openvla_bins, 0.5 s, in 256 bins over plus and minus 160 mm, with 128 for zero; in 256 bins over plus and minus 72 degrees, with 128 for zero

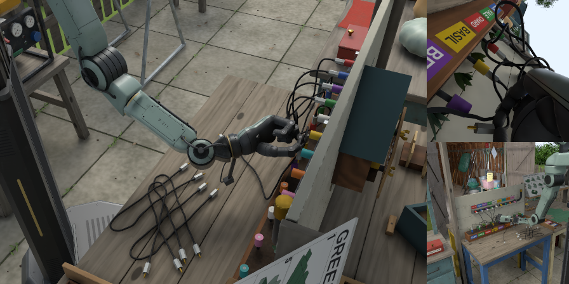R 230 8 1169, 90 20 -39, 41 -69 60, 0, tips 18 45 129, 27 61 131, 8 52 82, -13 49 73. Base. Camera 980, 0 -74 -68

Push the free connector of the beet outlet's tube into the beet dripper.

125 129 133 148 127 129 0 128 129 127 128 127 127 128 128 128 128 128 128 128 128 128
